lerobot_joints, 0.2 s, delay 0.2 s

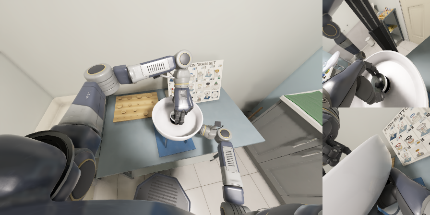R joints 58 10 -63 87 92 -74 -2, 403 5 138, -42 90 -14, 91 42 0, 15, tips 15 27 124, 15 68 125, 7 46 63, -10 43 56, -22 42 51. L joints 13 89 -84 71 123 -103 -98, 402 10 238, 0 0 -100, 95 32 0, 53, tips 15 -13 125, 24 -80 125, 7 -81 126, -10 -43 56, -22 -41 51. Torso joints 625. Base. Head 13 52. Camera 107 16 659, 60 14 -79, 23 -97 0
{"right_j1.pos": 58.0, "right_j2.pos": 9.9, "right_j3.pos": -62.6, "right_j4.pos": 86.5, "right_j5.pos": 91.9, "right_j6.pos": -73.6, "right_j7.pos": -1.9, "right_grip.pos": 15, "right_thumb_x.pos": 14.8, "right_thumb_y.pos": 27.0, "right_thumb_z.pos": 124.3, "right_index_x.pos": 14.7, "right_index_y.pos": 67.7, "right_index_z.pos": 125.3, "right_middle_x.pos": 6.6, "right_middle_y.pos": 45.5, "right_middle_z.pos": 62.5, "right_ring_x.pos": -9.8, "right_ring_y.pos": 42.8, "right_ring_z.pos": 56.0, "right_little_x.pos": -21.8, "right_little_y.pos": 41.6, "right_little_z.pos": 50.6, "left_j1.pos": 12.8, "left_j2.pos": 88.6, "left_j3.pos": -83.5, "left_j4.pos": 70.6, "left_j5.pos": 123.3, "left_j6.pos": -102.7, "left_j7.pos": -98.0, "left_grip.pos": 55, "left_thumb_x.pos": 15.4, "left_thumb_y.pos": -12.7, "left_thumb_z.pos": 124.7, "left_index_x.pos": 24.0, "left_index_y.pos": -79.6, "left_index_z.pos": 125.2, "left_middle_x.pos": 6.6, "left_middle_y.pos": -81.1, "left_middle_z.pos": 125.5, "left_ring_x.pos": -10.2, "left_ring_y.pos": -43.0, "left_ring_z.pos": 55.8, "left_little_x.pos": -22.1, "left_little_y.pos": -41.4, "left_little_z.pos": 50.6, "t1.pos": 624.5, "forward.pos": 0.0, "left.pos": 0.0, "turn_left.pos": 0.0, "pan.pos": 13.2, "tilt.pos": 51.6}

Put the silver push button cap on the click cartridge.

{"right_j1.pos": 58.0, "right_j2.pos": 9.9, "right_j3.pos": -62.6, "right_j4.pos": 86.5, "right_j5.pos": 91.8, "right_j6.pos": -73.6, "right_j7.pos": -1.9, "right_grip.pos": 0, "right_thumb_x.pos": 15.6, "right_thumb_y.pos": 42.5, "right_thumb_z.pos": 120.3, "right_index_x.pos": 17.8, "right_index_y.pos": 52.0, "right_index_z.pos": 120.8, "right_middle_x.pos": 6.6, "right_middle_y.pos": 44.8, "right_middle_z.pos": 63.4, "right_ring_x.pos": -10.0, "right_ring_y.pos": 42.6, "right_ring_z.pos": 55.9, "right_little_x.pos": -21.5, "right_little_y.pos": 41.6, "right_little_z.pos": 50.5, "left_j1.pos": 12.3, "left_j2.pos": 88.6, "left_j3.pos": -83.6, "left_j4.pos": 70.2, "left_j5.pos": 123.1, "left_j6.pos": -103.2, "left_j7.pos": -98.1, "left_grip.pos": 63, "left_thumb_x.pos": 15.2, "left_thumb_y.pos": -9.0, "left_thumb_z.pos": 124.7, "left_index_x.pos": 24.0, "left_index_y.pos": -83.4, "left_index_z.pos": 125.2, "left_middle_x.pos": 6.5, "left_middle_y.pos": -85.0, "left_middle_z.pos": 125.5, "left_ring_x.pos": -10.5, "left_ring_y.pos": -42.4, "left_ring_z.pos": 56.4, "left_little_x.pos": -21.6, "left_little_y.pos": -41.4, "left_little_z.pos": 51.0, "t1.pos": 624.5, "forward.pos": 0.0, "left.pos": -0.1, "turn_left.pos": 0.0, "pan.pos": 13.2, "tilt.pos": 51.6}
